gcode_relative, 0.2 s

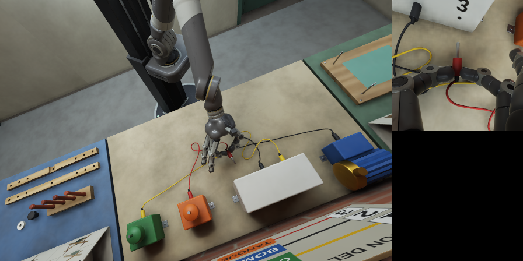R 599 -343 65, 46 -40 -79, -51 -85 13, 8, tips 0 -18 158, 30 94 176, 0 14 161, -30 100 174. Base. Camera 687 -518 761, -33 26 -91, 85 50 -16

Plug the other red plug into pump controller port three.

G91 G1 X17.8 Y-1.1 Z-9.4 A-0.1 B-0.1 C-6.5 S0.0
